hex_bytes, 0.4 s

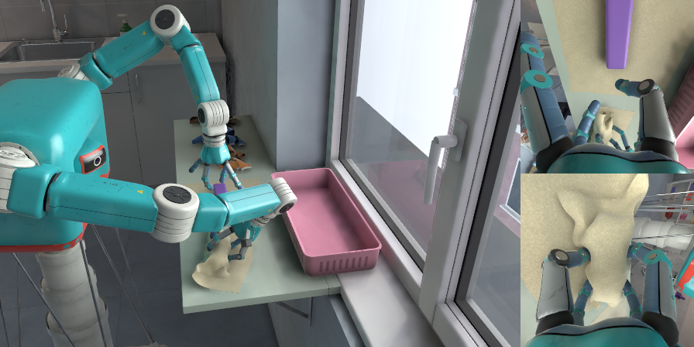R -108 738 992, -69 72 2, -48 -49 73, 57, tips 0 -34 122, 37 0 123, 0 36 123, -35 0 123. L -133 670 1212, -1 100 0, 57 1 82, 35, tips 0 24 123, 96 0 109, 0 -24 123, -92 0 112. Base. Camera 768, 0 47 88, 100 1 0

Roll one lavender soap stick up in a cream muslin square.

800800800800800800A3A8006BD83380080080080080080067E800863800800800800800800B86800800800800800800800800800800800800800800800
